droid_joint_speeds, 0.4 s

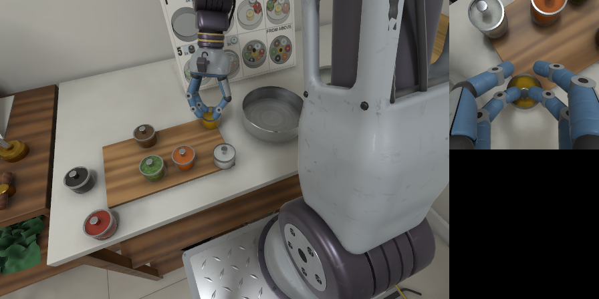R joints 0 24 117 14 63 -69, 688 53 75, -38 22 -90, 50 87 0, 23, tips 18 -19 147, 18 19 146, -18 12 145, -18 -13 144. Torso joints 332. Camera 304 163 472, 53 -21 -82, -37 -93 0

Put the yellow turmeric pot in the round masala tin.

[0.02, -0.09, -0.04, -0.02, 0.12, 0.02, 0.82, 0.000, 0.000, 0.000, 0.000, 0.000, 0.000, 0.000, -0.013, -0.006, 0.000, 0.011, -0.005, 0.000]
